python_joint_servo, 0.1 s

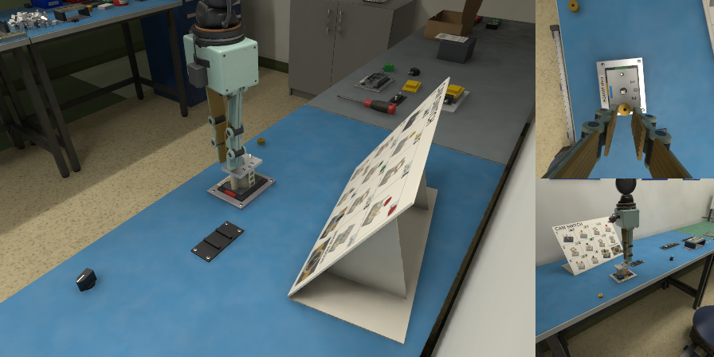R joints -30 34 100 0 47 -17, 696 391 112, 0 0 -100, 73 -68 0, 25. Torso joints 46. Base. Camera 865 -277 553, -10 80 -59, 99 12 -1
arm.servo_j([-0.531, 0.587, 1.737, 0.002, 0.813, -0.289])
arm.gripper.move(0.025)
torso.move(0.046)
base.move(0.000, 0.000, 0.000)

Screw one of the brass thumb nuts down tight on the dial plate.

arm.servo_j([-0.528, 0.589, 1.733, 0.003, 0.815, -0.630])
